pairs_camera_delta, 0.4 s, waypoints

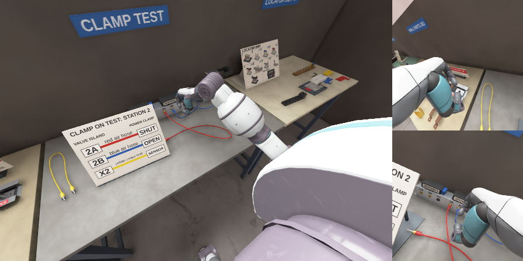R -75 -109 774, -25 65 71, -51 -72 47, 11, tips 24 36 134, 26 81 135, 9 55 93. L -658 52 404, 0 54 84, 98 15 -10, 11, tips 24 -36 133, 26 -81 135, 8 -55 93. Base. Head -32 49. Camera 678, 0 -65 -76

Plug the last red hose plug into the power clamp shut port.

R: position x=-83 y=+136 z=+52 rotation rx=-9.9 ry=-3.2 rz=+2.1 thumb thumb_x=+0 thumb_y=-1 thumb_z=+0 index index_x=+0 index_y=+0 index_z=+0 middle middle_x=+0 middle_y=+0 middle_z=+0 | L: position x=+0 y=+0 z=+0 thumb thumb_x=+0 thumb_y=+0 thumb_z=+0 index index_x=+0 index_y=-1 index_z=+0 middle middle_x=+0 middle_y=+0 middle_z=+0 | base forward=+0 left=+0 turn_left=+0.0
